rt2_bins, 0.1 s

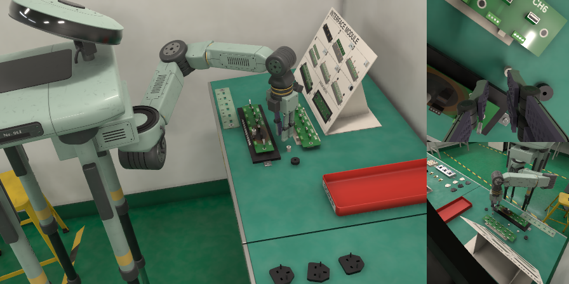R 661 55 71, 0 0 -100, 45 -89 0, 22. Base. Camera 252 -1074 939, 13 79 -59, 96 -24 -11

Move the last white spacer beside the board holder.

0 122 134 131 128 128 85 209 128 128 128
